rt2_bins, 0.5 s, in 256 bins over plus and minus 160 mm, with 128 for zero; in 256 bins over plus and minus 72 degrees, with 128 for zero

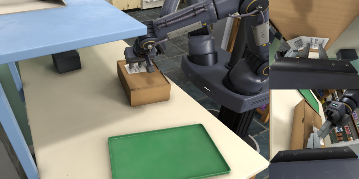R 434 -48 96, 66 66 -36, 53 -7 85, 0. L 508 -28 91, -6 -58 -81, 99 -13 2, 28. Base. Camera 830 718 542, -32 -75 -58, -92 40 -1

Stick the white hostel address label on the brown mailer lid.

0 130 128 131 128 128 128 234 128 126 124 128 128 128 191 128 128 128
